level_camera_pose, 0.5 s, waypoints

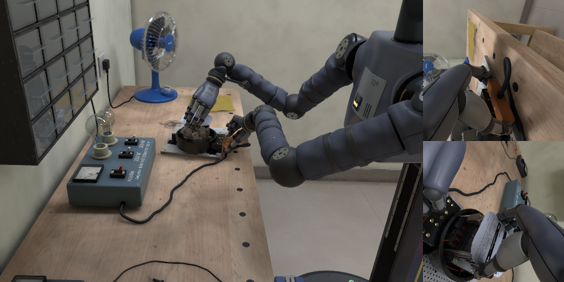R -30 535 1216, -42 90 9, -18 2 -98, 85, tips 15 -7 125, 21 92 125, 4 94 125, -13 95 121, -28 91 108. L 80 610 1201, -64 76 12, -17 1 -99, 82, tips 17 2 125, 24 -95 125, 7 -95 125, -10 -43 56, -22 -42 51. Camera 646, 1 45 89, 100 -3 0
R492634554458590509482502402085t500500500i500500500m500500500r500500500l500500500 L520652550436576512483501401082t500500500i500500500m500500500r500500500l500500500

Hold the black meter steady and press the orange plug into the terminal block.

R494636553458590508481500402070t508550499i499477500m499486498r501493501 L516652551436576512483501401067t502451494i498528500m499525497
